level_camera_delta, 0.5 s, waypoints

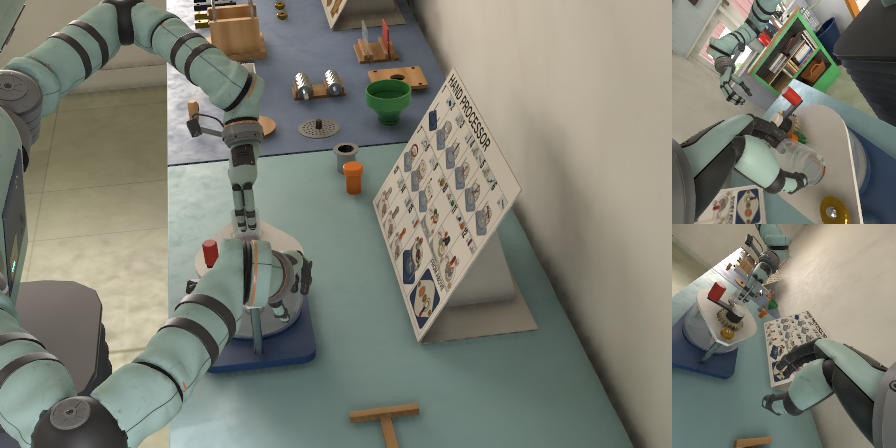R -94 875 1156, 10 97 24, 37 -26 89, 36, tips 12 15 105, 20 63 105, 5 64 106. L -177 917 1433, 5 99 -10, -14 11 98, 38, tips 13 -12 104, 20 -63 105, 6 -62 105. Base. Camera 1082, -2 55 84, 100 4 0

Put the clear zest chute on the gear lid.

R500500500500500500501t500500500i500499500m500500500 L499505505499500500485t502488499i499506499m500505499 B500500500
